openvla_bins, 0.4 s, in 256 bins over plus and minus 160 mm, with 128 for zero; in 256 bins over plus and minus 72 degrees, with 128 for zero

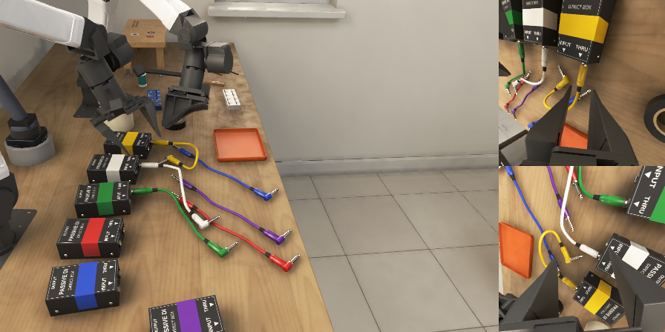R -232 -52 869, 36 79 50, -77 55 -31, 75. L -210 -109 1008, -17 98 -4, -2 4 100, 29. Camera 548, 5 -83 -56

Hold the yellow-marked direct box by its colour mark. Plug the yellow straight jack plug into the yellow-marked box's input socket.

102 110 168 103 90 90 255 127 128 127 127 128 128 88
